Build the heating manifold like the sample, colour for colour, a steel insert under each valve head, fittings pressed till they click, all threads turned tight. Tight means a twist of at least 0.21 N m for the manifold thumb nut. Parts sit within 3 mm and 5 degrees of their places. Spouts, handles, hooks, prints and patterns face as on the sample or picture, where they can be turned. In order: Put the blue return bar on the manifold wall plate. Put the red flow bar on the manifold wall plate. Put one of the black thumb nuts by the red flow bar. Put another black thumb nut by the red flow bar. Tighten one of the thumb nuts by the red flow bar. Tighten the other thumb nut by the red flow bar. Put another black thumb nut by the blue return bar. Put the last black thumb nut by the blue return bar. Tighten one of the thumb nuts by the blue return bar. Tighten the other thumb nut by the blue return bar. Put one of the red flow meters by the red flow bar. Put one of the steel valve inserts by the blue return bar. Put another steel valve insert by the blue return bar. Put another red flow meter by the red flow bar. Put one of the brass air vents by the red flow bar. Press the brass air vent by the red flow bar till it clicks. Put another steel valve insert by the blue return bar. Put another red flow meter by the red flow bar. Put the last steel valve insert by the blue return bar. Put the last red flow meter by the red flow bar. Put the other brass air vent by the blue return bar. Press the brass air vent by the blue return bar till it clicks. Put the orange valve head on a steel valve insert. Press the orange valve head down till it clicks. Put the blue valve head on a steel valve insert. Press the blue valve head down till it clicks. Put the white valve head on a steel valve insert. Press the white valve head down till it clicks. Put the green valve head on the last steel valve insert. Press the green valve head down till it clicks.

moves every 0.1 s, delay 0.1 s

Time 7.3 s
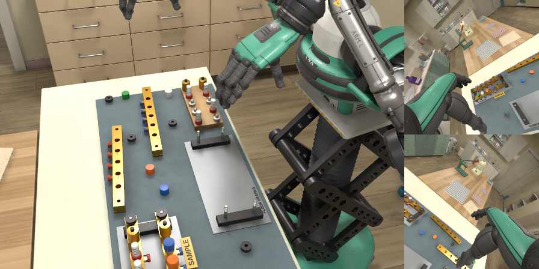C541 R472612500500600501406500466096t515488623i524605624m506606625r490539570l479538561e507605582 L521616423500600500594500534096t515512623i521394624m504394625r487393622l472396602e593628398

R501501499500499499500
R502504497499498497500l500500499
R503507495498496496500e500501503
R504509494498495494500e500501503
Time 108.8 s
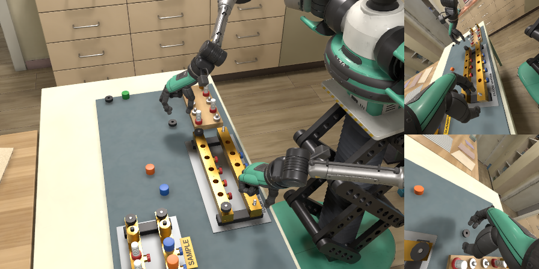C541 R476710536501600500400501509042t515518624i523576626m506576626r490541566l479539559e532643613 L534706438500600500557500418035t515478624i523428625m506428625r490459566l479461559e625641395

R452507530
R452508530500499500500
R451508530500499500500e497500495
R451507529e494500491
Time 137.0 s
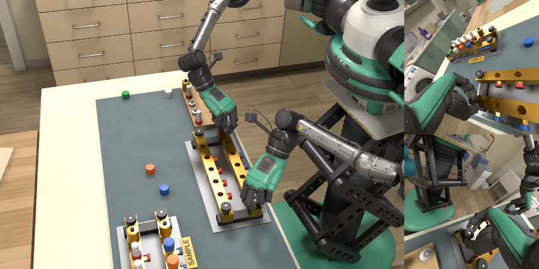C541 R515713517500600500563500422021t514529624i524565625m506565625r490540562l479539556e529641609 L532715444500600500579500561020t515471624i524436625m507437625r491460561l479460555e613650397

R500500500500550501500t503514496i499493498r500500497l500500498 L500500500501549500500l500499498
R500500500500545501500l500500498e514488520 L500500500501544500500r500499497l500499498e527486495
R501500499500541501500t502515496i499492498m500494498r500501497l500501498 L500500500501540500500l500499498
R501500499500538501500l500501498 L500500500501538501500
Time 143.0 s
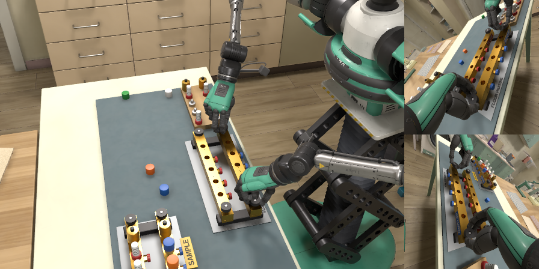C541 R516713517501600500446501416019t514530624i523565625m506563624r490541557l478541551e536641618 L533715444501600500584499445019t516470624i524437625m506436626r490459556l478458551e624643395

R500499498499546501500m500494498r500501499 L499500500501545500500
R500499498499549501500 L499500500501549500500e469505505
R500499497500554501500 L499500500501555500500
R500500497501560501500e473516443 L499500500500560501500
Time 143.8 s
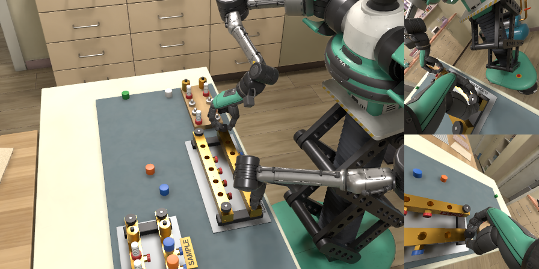C541 R516714517501600499412501548019t512530624i523565625m506563625r490542556l478542551e521651585 L533715444499600500452500412019t516471625i524438625m506436626r490457556l478458551e593647405

R499500499501520501500t501499500i500502500r500499500e495488479 L499499501499520499500t500501500i500498500m499498500
R499500499501474500500t502498500i500502500m500501499 L500500501499474499500i500498500m500497500
R500499500500444500500t502498500i500503500m500502500e503476534 L501500500499445499500t498502500i500498500m500497500
R501499501500437500500t501495500i500505500m500505500r500500501l500500501 L501499500500438499500t499505500i499495500m500495500r500500501l500500501
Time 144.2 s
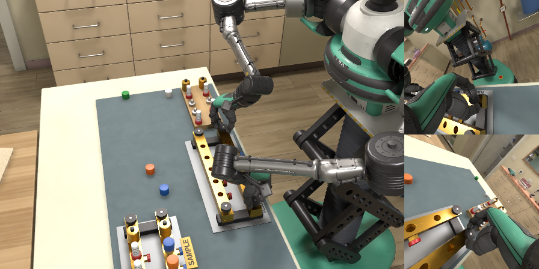C541 R515714516500600500417500556025t513527624i523567625m506566625r490542556l478542551e520644585 L532715444500600500445500417024t516473625i524435625m506434626r490457556l478458551e595647404

R501499501500436500500t501494500m500506500r500500503l501498503e514478555 L501499499500436499500t500507499i499493500m500494500r500500503l500501504e552494478
R501500502500437499500t501494500r500499504l500499503 L500500500500436499500t500505499r500501503l500501503
R501499501500442499500t501498500r500499507l500498505 L500500500500442500500t500502500r500502507l501502505
R501499501500448500500t501500500e524490545 L501500500500448500500t500499500r500501504l500501503
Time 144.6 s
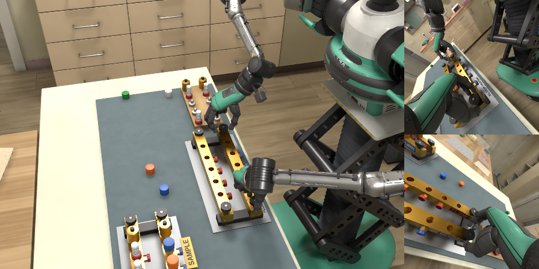C541 R516714517501600500404501472036t514521624i523571625m506572625r490541560l478540554e528638607 L532715444501600500528499404036t515480624i523428625m506428626r490458559l478459554e615645396

R500499500499452500500r500500504l500500503 L501499500500453500500r500500504l500500503
R500500500499455499500r500500502l501500502e516487523 L501500500500457500500m501500500r500500502l500500502
R499500501500458499500r500500502 L500500500500459500500r500500502
R499500500500460499500 L500500500500461500500r500500502l500500501
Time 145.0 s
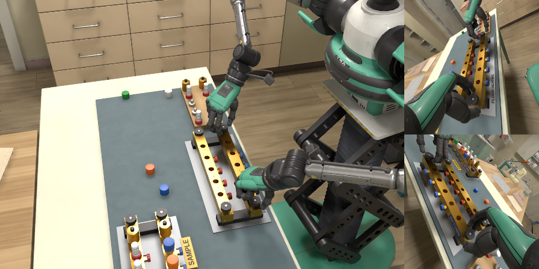C541 R516714517500600501441500419035t515521624i523572625m506572625r490540565l478540558e534633616 L533715444501600500580499440036t516478624i523428625m506427626r490459564l478460558e624643395

R499499500499464499500l500500501 L499499500500464500500r500500502l500500501e506507500
R499499500499468499500 L500500500500467500500r500501501
R499499500499469499500e497500496 L500500500500468500500r500501501
R499499500500469500500e497518498 L499499500500469501500
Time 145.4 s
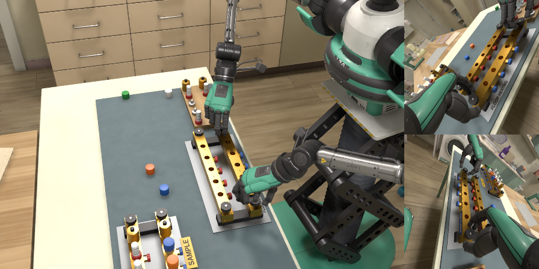C541 R516714517500600500485500401035t515521624i523572625m506572625r490541566l479539559e533628614 L533715444501600500599499484036t516478624i523428625m507428626r490460566l478460559e625645395

R500500500500464499500e496532498 L499500500500464500500l501501501
R500500500500458499500e493535492 L499499500500458500500
R500500500499452499500 L500500501500453499500
R500500500499445499500 L500500500500446499500
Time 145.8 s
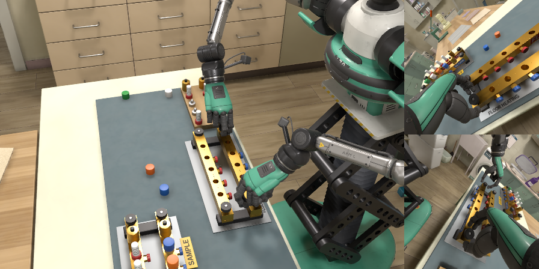C541 R515714517500600501536501407035t515521624i523572625m506572625r490541566l478540559e530641611 L532715444500600501593500536036t516478624i523428625m507428626r490460566l479461560e616649397

R499499499499439499500t500503500i500497500m500497500 L500500500499440499500t499497500i500503500m500504500
R499500499500436499500t500505500i500496500m500496500e478505448 L500501500499437499500t500496500i500504500m500506500e444521526
R499499499500441500500t500505500i500496500m500496500 L500500501499442498500t500496500i500504500e451515526
R499499499500463500500t500504500i500496500m500496500 L500500501500463498500t500496500i500504500m500506499
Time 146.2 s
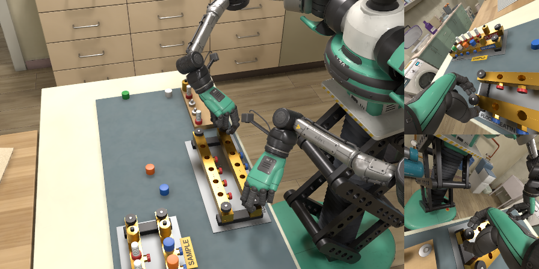C541 R515714517500600499593499464029t515525624i523569625m506569625r490541566l478540559e522643593 L532715444499600501538500593029t515476624i523431625m507432626r490460566l479461560e596657405

Rt500504500i500496500m500496500 L501499501500485499500t500497500i500504500m500506499
R501500501501498501500t500504500i500498500m500496500 L502500500t500497500i500504500m500505500
Rt500504500i500501500m500495500 Lt500501500i500504500m499500500
R500500501t500499500m500495500 Li500504500
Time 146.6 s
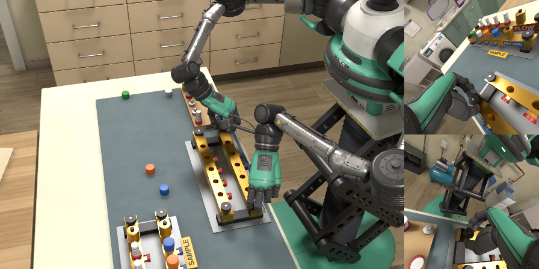C541 R515714516500600499599499485023t515528624i524566625m506565625r490541566l478540559e521644589 L532715444499600500516500599023t516473624i523435625m507436626r490460566l479461560e594658407

R500500501500515500500t501503499i500498500m500499500 L500500500500515499500t499499500i501500500m500502499
R500500501500539501500t501510497i500494499m500497498r500500498l500500499 L500500500500539500500t500492499i500502499m500505499r500500499l500500499e526484482
R500500501500557501500t502515496i499492498m500495497r500500497l501500497e517496548 L501500500500557501500t500488497i499504498m500507498r500500497l500500497
R500500501500564501500t502516496i499492498m500493497 L501499501500563501500t500489498l501500497
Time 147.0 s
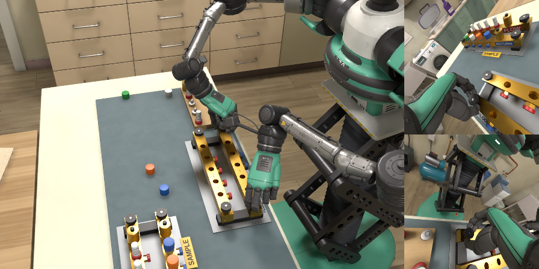C541 R515714516500600500589500454021t514529624i524565625m506564625r490541565l478540559e525643600 L532715444500600500548500588021t516473625i524437625m506437625r490460566l479461559e602653401

R501500501500561500500r500500497 L501499500500560501500t500489497r500500497
R501499500500555500500m500493497r500500497l500500498e521490537 L501499499500554501500t499488497i499505499m500507498r500500497l501499497
R501500500500550501500l500500498 L501499499500549501500t499486496i499506499m500508497r500500497
R501500500500545501500r500500497l500501498 L500499499500544501500t499485496r500500497e527485495
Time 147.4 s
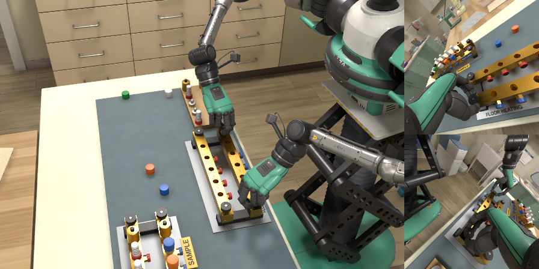C541 R515714517500600501529501404019t514530624i524565625m506563625r490540561l479540555e533639615 L532715445501600500596499528020t517472624i523436625m506437626r490460562l479461555e621647396

R501499500499541501500 L500500499501541501500i499507498r500500497l500500498
R501499500499538501500t503515496r500501497l500501498 L500500499501538500500l500500498
R501500499499539501500 L500500499501538500500r500499497l500500498
R501500499500540500500 L500500499501539500500
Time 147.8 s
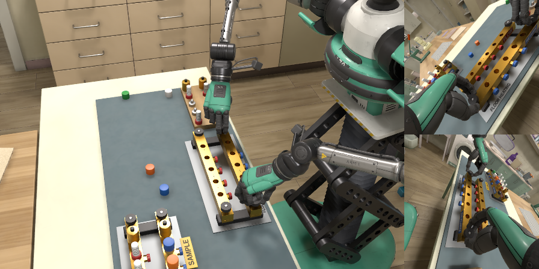C541 R515714517500600501474501403019t514530624i524565625m506563625r490541559l479541553e536638619 L533715445501600499596499472020t516472624i523437625m506437626r491460559l479460553e625643395

R501499498499540501500r499501498l500501498 L500500499501539501500
R501499498499542501500 L500500499501541501500m500509496r499499499l500499499
R501499498499545501500 L499499499501544501500
R500499497500548501500t505516495r500501499 L499499500501548500500
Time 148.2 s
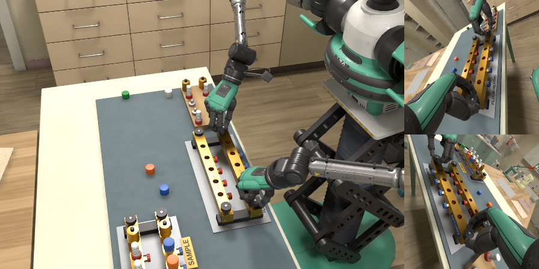C541 R516714517501600500426500433019t514529624i524564625m506563625r490542556l478542551e534643616 L533715444500600500567499426020t516472624i523437625m506437625r490459557l479460552e620644395

R500499497500553501500e475515456 L499499500500553500500t498485495i500506498r500498499l500499499
R500499497500559501500 L499499500500559501500e454506512
R500499497500563501500 L499499500501563501500
R500499497501564501500t505515496i499495498m500495498e482516438 L499499500501564500500t499486496i499504499m499507497
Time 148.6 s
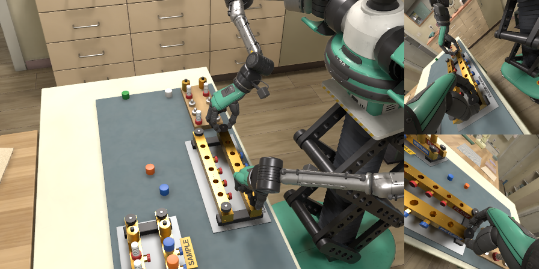C541 R516714517501600499400501501019t514529624i524564625m506563625r490543556l478542551e525650597 L533715444499600500498499400020t516472624i524438625m507437625r490457556l478458551e604647400

R499499497501564501500t502507498i500498499m500498499e485499439 L499499501500564500500t499494499i499502500m500503499
R499499497501563501500t500499500i501500500m500499500e489493447 L499499501499562500500t500501500i499500500m500499500
R499499498501530501500i500501500m500501500e494489473 L499499502499529500500i500499500
R499499499500482500500t502498500i500502500 L499500501499482499500t499501500i500498500m500498500
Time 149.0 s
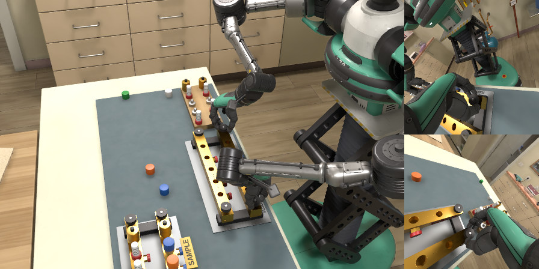C541 R516714517500600499435501576022t512528624i524565625m506565625r490543556l478542551e520649579 L533715444499600501424500435022t517474624i524437625m507436625r490457556l478458551e588648408

R499499500500448500500t502498500i499503500m500501499e502476531 L501500499499448499500t499501500i500498500m500497500e536499479
R501499500500437500500t501497500i500504500m500503499 L502499499500437499500t500504500i500497500m500496500
R502499501500436500500t501495500i500505500m500507500r500500503l500498504e513477552 L501499499500436499500t500505500i500494500m500493500r500500503l501502502
R501500501500436500500r500499504l500499503 L500500500500436499500t500503500r500501504l500502505
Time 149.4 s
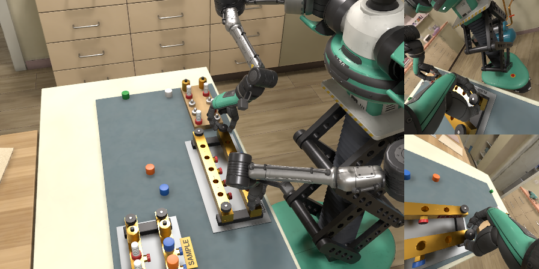C541 R515714516500600500402500519028t514525624i524568625m506567624r490543556l478542551e523641594 L533715444500600500481500402028t516476624i524433625m507433625r490457556l478458551e604647400

R500499501500441500500t501497500m500504501r500498507l501498506 L500500500500440500500t499501500r500502507l500501504e549489485
R500499501500447500500t501500500r500499504l500500503 L500499500500446500500l500501506
R501499501499451499500r500500504l500500503e522489535 L500499500500451501500i500499500r500500503
R500499500499455499500r500500502l500500502 L501500500500456500500r500500502l501501504
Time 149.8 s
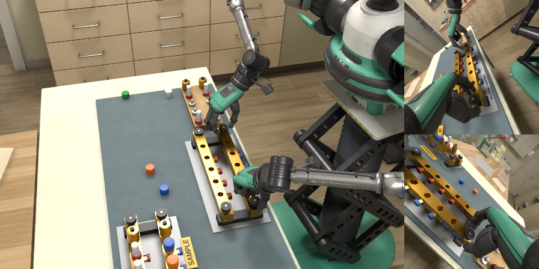C541 R516714517500600501418500443035t515521624i524571625m506572625r490541562l478540557e531636613 L532715444501600499557499418035t515478624i524429625m507428625r490459563l478461557e620644395

R499499500499458499500r500500502 L501500500500459500500r500500502
R500500500500460499500r500500502 L500500501501461500500
R499500500499463499500r500500502l501500501e500480497 L499499501500463501500e508508500
R499499500499467499500 L500500500500466500500r500501501
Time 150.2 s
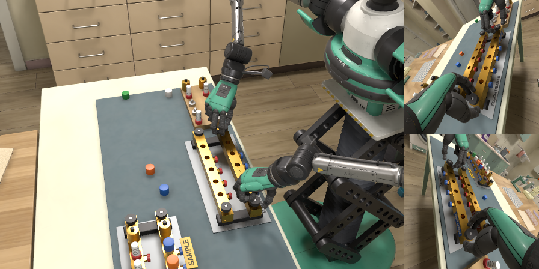C541 R516714517500600501463501407035t515522624i524571625m506572625r490541565l478540558e534630616 L533715445501600500592499461035t515478624i524428625m507428625r490459565l479461559e626644395

R498499500500469499500r500499501e497497496 L500500499500468500500
R499499500500470500500l500499501e498516500 L499499499500469500500
R500501501500465499500e496530498 L499499500500466500500
R500500501499459499500e494533494 L499499501500460500500
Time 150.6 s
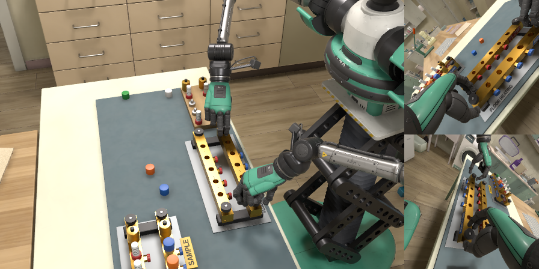C541 R515714517500600500504500400035t515522624i524571625m506572625r490540566l479539559e533633614 L533715444501600500600499504035t515478624i524428625m507428625r490460566l479461560e623647395

R500500500499453499500e489530484 L500500501500454500500
R500499499499446499500 L500500500499447499500
R500499499500440499500t500502500i500499500m500498500 L500501500499441499500t500498500i500502500m500502500
R499499499500437499500t500505500i500496500m500495500e478506450 L500501500500437499500t500495500i500505500m500505500
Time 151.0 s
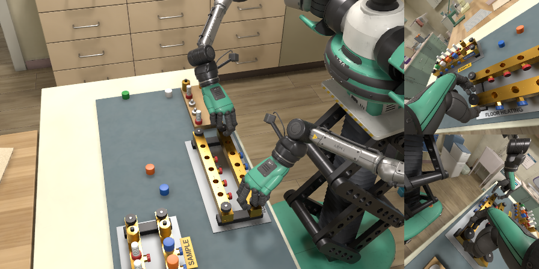C541 R515714517500600500566500425035t515522624i524571625m506572625r490540566l479539560e526643604 L532715444500600501576500565035t515478624i524428625m507428625r490460566l479461560e607653400

R499500499500439500500m500495500 L500500500500439499500t500495500i500505500m500505500e450519527
R499500499500458500500t500504500i500496500m500495500 L500499501499458498500t500495500i500505500m500505500
R500500500500481500500t500504500i500496500m500495500 Lt500496500i500505500m500505500
Rt500504500i500496500m500495500 L501500501500496499500t500501500i500505500m500505500
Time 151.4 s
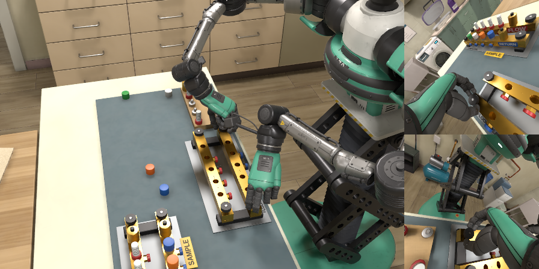C541 R515714516501600499598499482026t515527624i524568625m506567625r490540566l479539560e521644590 L532715444499600500519500598025t515474624i524433625m507433625r490460566l479461560e595658407

Rt500504500i500501500m500498500 Li500505500m500501500
Rt500504499i499499500m500498499r500500499l500500499 Lt501497499i500501499m500502499
Rt501511497i499496499m500496498r500500497l501501498 Lt501490498i499504499m499505498r500500499l500499499
Rt501515495i499493498m500492496l501500497 L501500501t501484496i498506498m499507497r500500497l500500497
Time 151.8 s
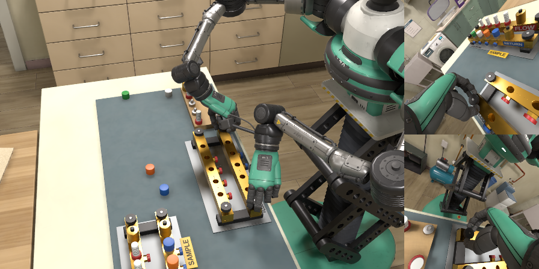C541 R515714516500600499599499486022t515528625i524567625m506565626r490540566l478539559e521644589 L532715444500600500516500599022t515473624i524436625m507435626r490460566l479461560e594659407

R500500501r500500497l501501497 Lt501488498m500506498l501500497
Rt501515496i499492498m500491497r500500497 Lt501490498m500506498r500500497l501500497
R500500501r500500497l501500498 Li499507498r500500497l501499497
Rr500500497l500500498
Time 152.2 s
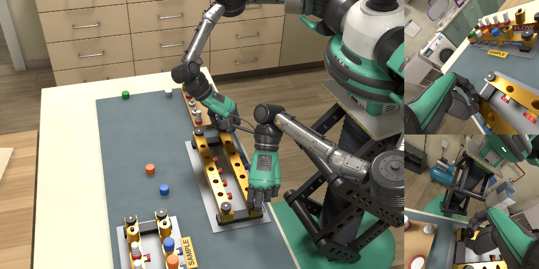C541 R515714516500600499599500486020t515530624i524565625m507565625r490540562l479540556e521644589 L532715444500600500516500599020t515471624i523436626m506436625r490460563l479461556e594659407

Rm499491497r500500497l500500498 Lt501489497r500500497l500500498
Lt501487496m500507497r500500497l500500498
R500500501501511501500r500501497l500501498 L500500500500511500500t501485496i499509498m500508497l500500498
R500501501501534501500e508497528 L500500500500534500500i499509497r500499498l500499498e523485484
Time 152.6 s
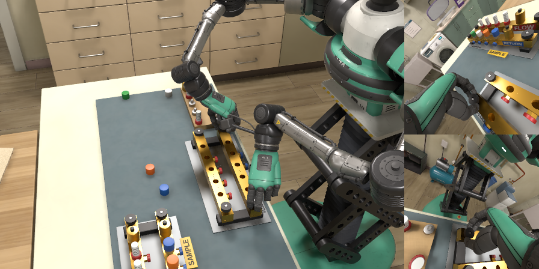C541 R515714517500600499599500485020t515530624i524565625m506564625r490540559l479540554e521644591 L532715444500600500517500599020t515471624i524436626m506436625r491460559l479460553e595658407

R500501501500554501500 L500500500500554501500
R500500501500563501500r499501499l500501499e521494551 L501500500500562501500r499499499l500499499
R501501501500562500500 L501500500500561501500
R501500500499556500500 L500500500500555501500r499499499l500499499
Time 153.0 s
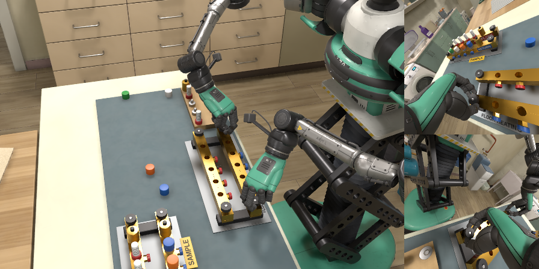C541 R515714517499600501565501424020t514530624i524565625m506564625r490541557l478541552e529642608 L532715444500600500577500563019t515471624i524437625m506437625r490459557l479459552e612651398

R500501501500551501500r500501499l500501499e518487529 L500500500500550501500
R500501500500546501500 L500500500500545501500e528484494
R500500500500541501500e511493515 L500500500501541501500i498508498r500498499
R500500500499539500500 L500500499501539500500
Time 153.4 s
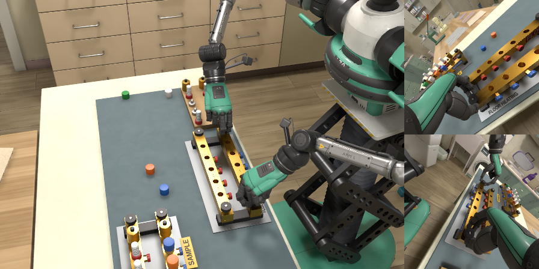C541 R515714517500600501509501400020t514530624i524565625m506564625r490542556l478542551e534638616 L533715445501600499600500508019t515471624i524437625m506437625r490458557l478459551e622647395

R500501500499539500500 L500500500501538500500
R500501500500539501500 L500500500501538500500
R500500499500540501500 L500500500501539501500
R500500499500541501500 L500500499500541501500
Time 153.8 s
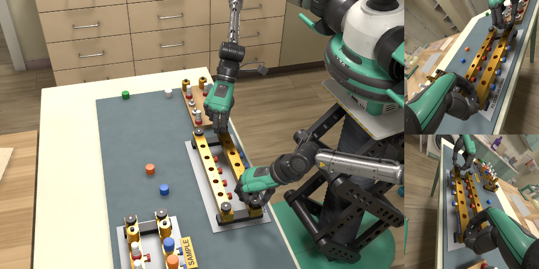C541 R515714517500600500457500410020t514529624i524564625m506564625r490542556l478542551e536640619 L533715444501600500590499456019t515471624i524436625m506437625r490457556l478459551e625643395

R500500499500545501500t503516495r500501500 L500500500500544501500
R500500499500548501500e480512470 L500500500500547501500e472504504
R500500498500552501500 L500500500501552500500t499486495m500507497
R500500498501558501500e473516448 L499500500501558500500
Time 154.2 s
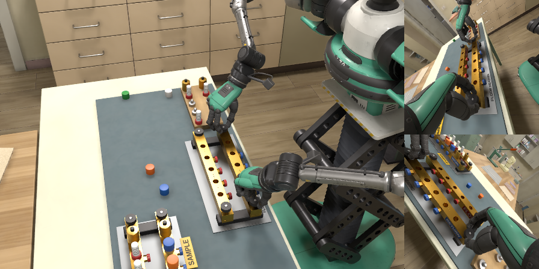C541 R516714517500600499413500450020t514529624i524564625m506564625r490543556l478542551e532645613 L533715444500600499550499413019t515471624i524436626m506437625r490457556l478459551e618645396

R499500499501562500500 L499500501501562501500
R500500499501564500500e482518440 L499500501500564501500
R500500499501564500500t503508498i500498500m500496499e485502440 L499500501500564501500t500492498i500504499m500503499
R500500499501564500500t501500500i500501500m500499500e489496446 L499500501499564501500t500499500i500499500m500500501
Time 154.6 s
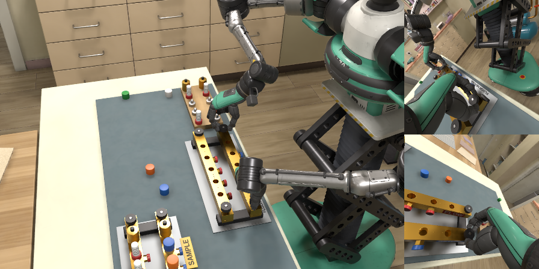C541 R516714517500600499409501540020t513529624i524563625m506564625r490543556l478542551e522651587 L533715444500600500459500409020t515472624i524437625m507437625r490457556l478459551e594648404

R500500499501538500500t501499500i500501500m500501500e494492467 L499499501499537500500t500501500m500499500
R500500499501491500500t501499500i500502500m500502500 L499500501499491500500t499501500i499498500m500498500
R501500500501453499500t501498500i500503500m500502500e500477525 L500500500499453499500t499501500i500498500m500497500e532499481
R502500501501438500500t500497500i500503500m500502500 L502500499500438499500t499502500i500498500m500496500
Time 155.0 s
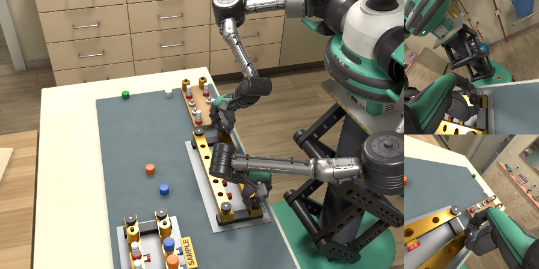C541 R515715516500600499428501570023t513527624i524565625m506566626r490543556l478542551e520649581 L532715445500600500430500428023t515474624i524435626m507436625r490457556l478459551e589648407

R502499501501436500500t500494500i500506500m500506500r500499502l501498502e511477551 L501499499500436500500t500506500i500493500m500493500r500502503l500500502
R501499502500436499500r500498506l500499502 L501499499499435500500t501506500i500494500r500503504l500501503
R501499502500439499500t501497500r500499505l500499504e523483556 L500499500500439500500t501503500r500502507l501502506e549490485
R501500502500445500500t501500500r500499503l500499503 L500499500500445500500t501500500r500500504l500501503
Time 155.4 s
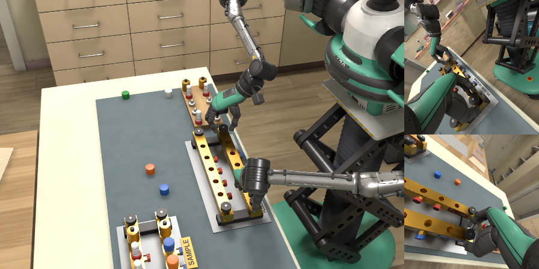C541 R516714517501600500402501480035t514521624i524571625m506571626r490541560l478541553e527638605 L533716444501600499520499402036t515479624i524428626m507429625r490459559l478459553e613646397

R500499501500450500500m501501500r500500502l501497504 L500499500500450501500r500500503
R499499500500454499500r500500502l501498503e518490527 L500500500500454501500r500500502l500500502
R499499500500457499500r500500502l501499504 L500500500500458501500r500500502
R500500500499459499500r500500502e506481507 L500499501500460500500r500500502
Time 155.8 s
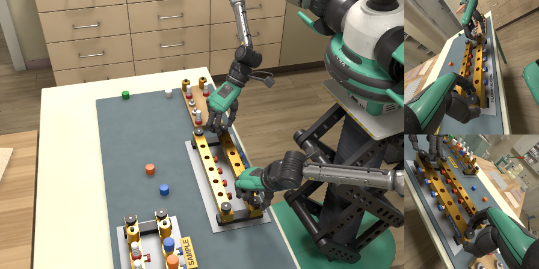C541 R516714517500600501436501423035t515521624i524571625m506572626r490541563l479538557e534634616 L533716444501600499577499436036t515479624i524428626m507428625r490459563l478460557e624643395

R500500500499462499500r500500502 L500499501501463500500r500500502l500500502e509507500
R498499500499467499500r500500502 L500499500500466501500
R498499500500470499500e497496495 L500500499500469500500
R499499500500470500500r500499501e498512500 L499499500500470500500l501500501
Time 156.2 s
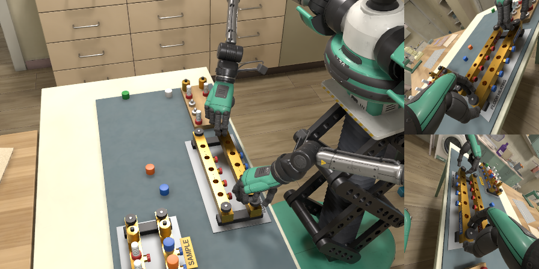C541 R516714517500600500481500402035t515522624i524571625m507572626r490541565l479539560e533628614 L533715444500600500598500480036t515479624i524428626m507428625r490459566l478460559e626645395

R501500500500467499500e497527500 L499500501500468500500
R500500500500461499500e495535496 L499500500500461500500
R499499500499455499500 L499499500500456500500l500501500
R500500500499449499500 L500500500500449499500
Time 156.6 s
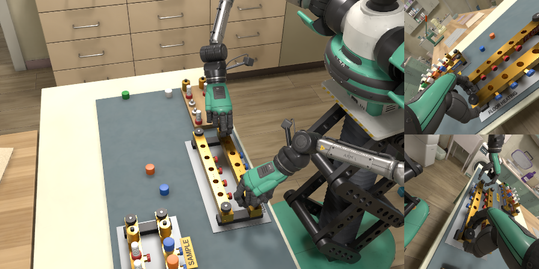C541 R515714517500600501529501404035t515522624i524571625m507572626r490540566l479539560e531639612 L532715444500600501596500528036t515479624i524428626m507428625r490459566l479460560e618649396

R500500499499442499500m500499500 L500501501500443499500i500502500m500501500
R499500499499438499500t500505500i500496500m500494500 L500500500499438499500t500495500i500506500m500505500
R499500499499436499500 L500500500499437499500e447520527
R499499500500451500500t500505500m500494500 L501500501499452498500i500506500m500505500
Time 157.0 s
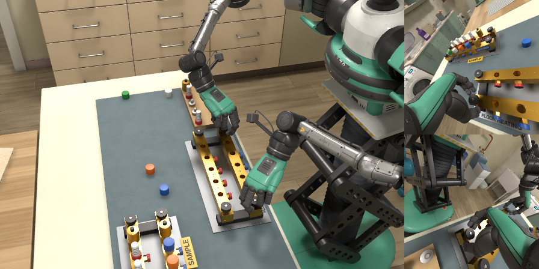C541 R515714517500600499589499454031t515524624i524570625m507569626r490540566l479539560e523644595 L532715444499600501547500588030t515476624i524431626m507431625r490459566l478461559e599657404

R500499500501475501500t500504500i500496500m500494500 L501500501499475498500t500496500i500506500m500505500e479503512
R500499500501493501500t500504500i500496500m500494500 Li500506500m500505500
Rt500504500i500496500m500500499 L501499501t500496500i500507499m500506499
Rt500501500i499500500m500498499 Lt500497499i499503499m500502499
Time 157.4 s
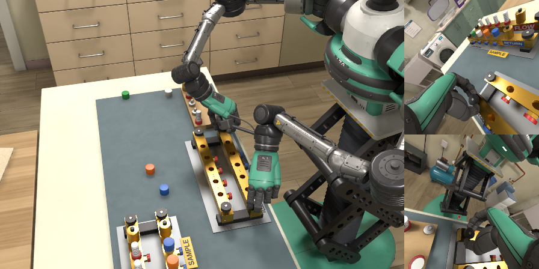C541 R515714516500600500599499486022t515528625i524566625m507564626r490540566l479539560e521644589 L532715444500600500516500599022t515473624i524437626m507435626r490459566l478461559e593658407

R499500501500506501500t501507498i499498499m499495498r500500499l500501499 L500500501501506500500t500492498i499506498m499505498r500500498l501499498
R500500501500527501500t501512496i499495498m499491497r500500497l500500497e506497523 L500500501501527500500t501486496i498508497m499507497r500500497
R500500501500549501500t501510497m500493497l501500497 L501500501500549500500t501485496i499509497m499508497l501499497
R500500501500562500500t501510497i499494498m500493497r500500497l501500497e519493550 L501499501500561501500t501485496i499509497m500508497r500500497
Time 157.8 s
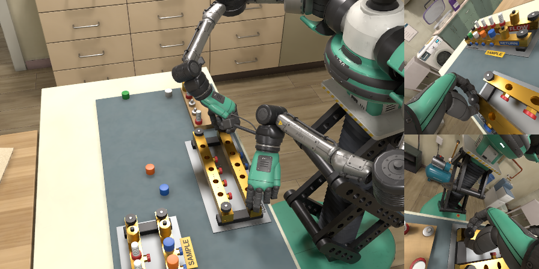C541 R515714517500600500593500464020t515530624i524566625m506563625r490540564l479539558e524643597 L532715444500600500538500592019t516472624i524438625m506436625r490459564l479460558e600655403

R501499501500563500500t501512497i499493499r500500497l501501497 L501499500500562501500t500485496r500500497l500500498
R501499501500558500500t502513496m499492497r500500497 L501499500500557501500l500500498e550480483
R501499501500552501500r500500497l500500498 L501499500500552501500r500500497l500500498
R500500501500547501500i499493498m500492497r500500497l500500498 L500499500501547501500
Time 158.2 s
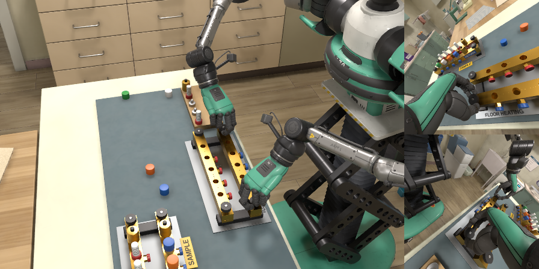C541 R515714517500600501537501407019t514530624i524565625m506563625r490540561l479540554e532640614 L532715444501600499593500536019t516471624i525438625m506436625r490459561l479460555e619648396

R501500500500543501500l500500498 L501499500501542500500r500499497l500499498e523487496
R501499500499540501500 L501500500501539500500
R501499500499538501500r499501498l500501499 L500500500501538500500
R501499500500539500500 L500499499501538501500m500509497r500499498l500499498
